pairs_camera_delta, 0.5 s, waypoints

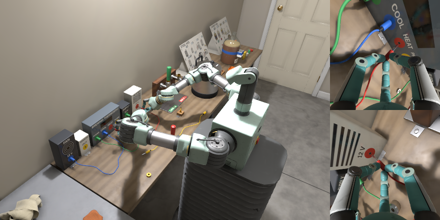R -128 -6 1758, -60 36 71, 60 80 10, 10, tips 0 -21 147, 9 3 145, -9 3 145. L -273 126 1571, -59 35 73, -58 -81 -9, 9, tips 0 20 146, 9 -3 144, -9 -2 144. Base. Camera 1105, 5 -80 -59

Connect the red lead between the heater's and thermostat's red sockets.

R: position x=-12 y=-6 z=+7 rotation rx=+0.4 ry=+0.0 rz=+0.6 grip=-10 thumb thumb_x=+0 thumb_y=+0 thumb_z=+0 index index_x=-9 index_y=-1 index_z=-4 middle middle_x=+9 middle_y=-2 middle_z=-5 | L: position x=-12 y=-5 z=+5 rotation rx=-0.4 ry=+0.5 rz=-0.2 grip=-9 thumb thumb_x=+0 thumb_y=+0 thumb_z=+0 index index_x=-10 index_y=+2 index_z=-5 middle middle_x=+11 middle_y=+1 middle_z=-5 | base forward=+0 left=+0 turn_left=+0.0
